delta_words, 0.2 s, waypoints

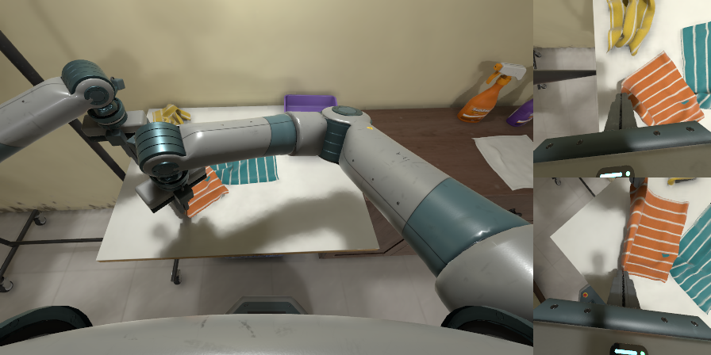R -214 539 272, -19 98 10, 70 6 71, 2. L -362 537 421, -7 100 6, 98 6 20, 2. Base. Head 0 56. Camera 1446, 0 83 56, 100 0 0

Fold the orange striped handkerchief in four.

R right 19 up 10 away 19 tipleft 1 close 2 L right 19 up 11 away 20 tipnear 2 ccw 10 tipright 1 close 2 B500500500 E501499
